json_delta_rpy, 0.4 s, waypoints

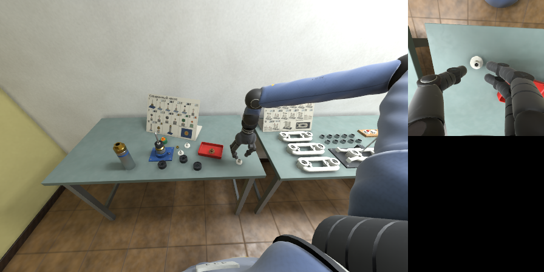R 598 -397 80, 0 0 -100, 26 97 0, 40, tips 0 -32 177, 15 31 178, -15 30 178. Base. Head -16 41. Camera 136 -31 707, 72 -21 -66, -28 -96 0

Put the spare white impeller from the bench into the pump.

{"arm": {"position": {"x": 0.2, "y": -2.2, "z": -38.4}, "rotation": {"roll": 0.1, "pitch": 0.1, "yaw": -3.5}, "grip": 0.15, "thumb": {"thumb_x": 0.0, "thumb_y": 9.0, "thumb_z": 0.0}, "index": {"index_x": 0.0, "index_y": -8.7, "index_z": 0.0}, "middle": {"middle_x": 0.0, "middle_y": -8.5, "middle_z": 0.0}}, "head": {"pan": 0.2, "tilt": 0.0}}
